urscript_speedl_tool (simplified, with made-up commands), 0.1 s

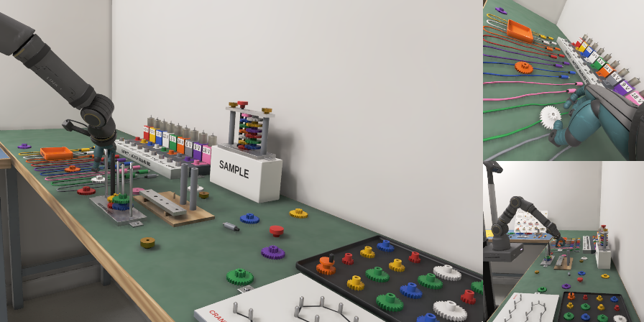R -370 302 1114, -21 98 4, 21 1 98, 15, tips 14 20 90, 14 59 91, 5 36 62. Base. Camera 333, 1 22 98, 100 -7 0

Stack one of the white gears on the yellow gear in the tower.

speedl(in_tool([0.000, 0.000, 0.000, 0.01, 0.00, -0.03]), a=5)
rq_move(207)
set_thumb([0.000, 0.000, 0.000])
set_index([0.000, 0.000, 0.000])
set_middle([0.000, 0.000, 0.000])
set_base([0.000, 0.000, 0.00])
